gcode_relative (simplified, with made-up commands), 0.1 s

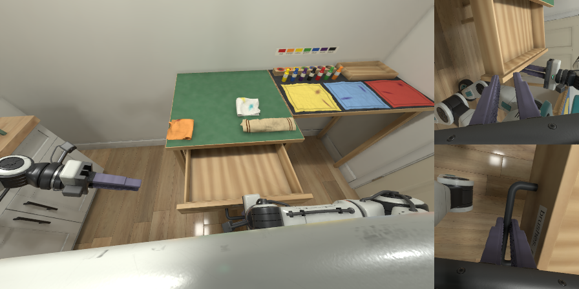R 229 -125 711, 18 -1 -98, 98 -2 18, 12. L 333 237 866, -2 -84 -54, -1 -54 84, 24. Base. Head -6 54. Camera 143 -7 1322, 58 -6 -81, -10 -100 0

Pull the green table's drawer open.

T1 G91 G1 X-3.4 Y-0.2 Z0.0 A0.2 B0.3 C0.0 S8.0
